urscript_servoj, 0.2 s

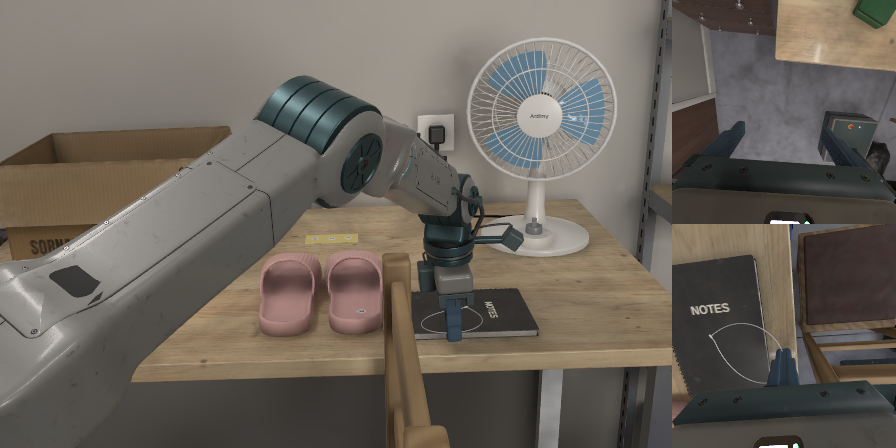R joints -62 140 52 158 -57 65, 665 -668 28, 7 -7 -100, -100 0 -7, 0. L joints -24 130 60 135 -86 -23, 527 709 270, 0 0 -100, 0 -100 0, 110. Torso joints 578. Camera -278 -533 536, 94 3 -33, 1 -100 -4
servoj([-1.0795, 2.4499, 0.9016, 2.7603, -0.9925, 1.1260]) # right
rq_move(255) # right
servoj([-0.4256, 2.2637, 1.0409, 2.3628, -1.5057, -0.4008]) # left
rq_move(0) # left
set_torso([0.578])

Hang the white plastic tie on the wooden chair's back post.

servoj([-0.9893, 2.4560, 0.9052, 2.7254, -1.0707, 1.1978]) # right
servoj([-0.4239, 2.2624, 1.0427, 2.3613, -1.5053, -0.4000]) # left
